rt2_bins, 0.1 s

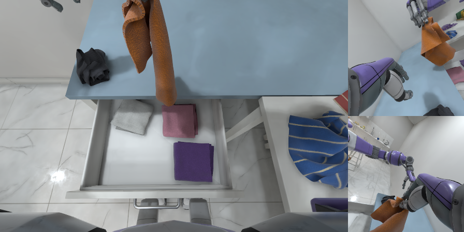R 383 49 1139, 13 32 -94, 36 87 34, 1, tips 18 35 125, 21 52 126, 4 50 125, -13 47 121. L 511 241 1042, 9 -24 -97, -33 91 -26, 31, tips 15 -24 124, 21 -70 125, 4 -70 125, -12 -70 122. Base. Head 0 69. Camera 153 0 1253, 36 0 -93, 0 -100 0

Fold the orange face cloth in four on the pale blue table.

0 136 121 131 129 127 123 255 128 128 128 128 128 128 128 128 128 128 128 128 128 128 128 128 128 128 174 128 128 128 128 128 128 128 128 128 128 128 128 128 128 128 128 128
